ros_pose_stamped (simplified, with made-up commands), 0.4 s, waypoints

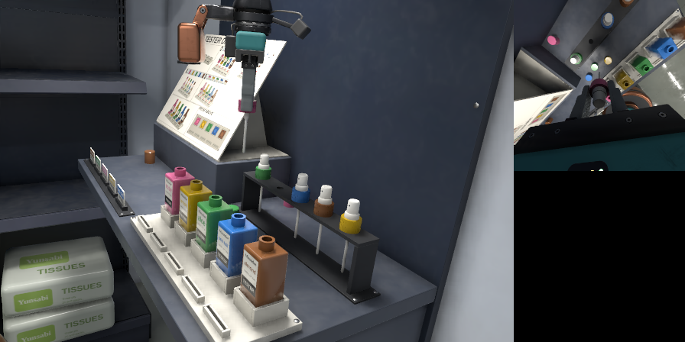R 754 31 1054, 1 0 -100, -17 -98 0, 31. Camera 650 -708 1165, 17 94 -31, 99 -15 9
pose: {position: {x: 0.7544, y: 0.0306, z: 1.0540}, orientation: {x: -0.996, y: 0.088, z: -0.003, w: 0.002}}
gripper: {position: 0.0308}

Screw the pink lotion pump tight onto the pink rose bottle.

pose: {position: {x: 0.6376, y: 0.0391, z: 1.0227}, orientation: {x: -0.996, y: 0.088, z: 0.000, w: 0.002}}
gripper: {position: 0.0212}
